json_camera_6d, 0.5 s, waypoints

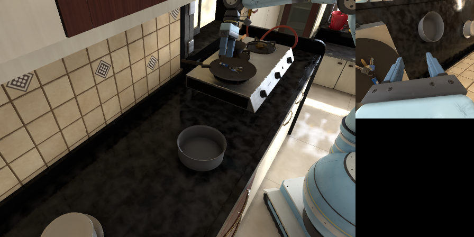R 221 -298 1114, -13 98 17, -61 6 -79, 60. Camera 825, 0 -76 -65
{"arm": {"position": [0.221, -0.298, 1.114], "rotation": [0.779, 0.208, -0.592, -0.614, 0.061, -0.787], "gripper": 0.060}}

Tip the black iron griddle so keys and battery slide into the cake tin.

{"arm": {"position": [0.194, -0.316, 1.189], "rotation": [0.923, 0.339, -0.185, -0.325, 0.421, -0.847], "gripper": 0.054}}
